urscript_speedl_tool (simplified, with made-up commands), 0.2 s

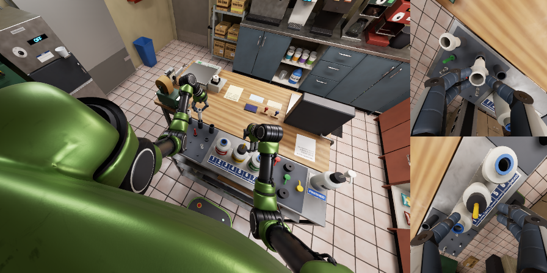R 240 687 357, 0 100 1, 22 0 -97, 65, tips 0 -42 145, 12 41 146, -12 40 147. L -37 718 636, -6 100 0, 100 6 7, 22, tips 0 19 144, 12 -20 146, -12 -19 146. Base. Camera 933, 0 86 51, 100 0 0

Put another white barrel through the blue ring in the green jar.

right: speedl(in_tool([0.144, 0.132, 0.062, -0.03, 0.00, 0.00]), a=5)
right: rq_move(123)
right: set_thumb([0.000, 0.000, 0.000])
right: set_index([0.000, 0.000, 0.000])
right: set_middle([0.000, 0.000, 0.000])
left: speedl(in_tool([-0.074, 0.098, -0.152, 0.00, 0.00, 0.00]), a=5)
left: rq_move(240)
left: set_thumb([0.000, -0.006, -0.001])
left: set_index([0.000, 0.006, -0.001])
left: set_middle([0.000, 0.008, 0.000])
set_base([0.000, 0.000, 0.00])
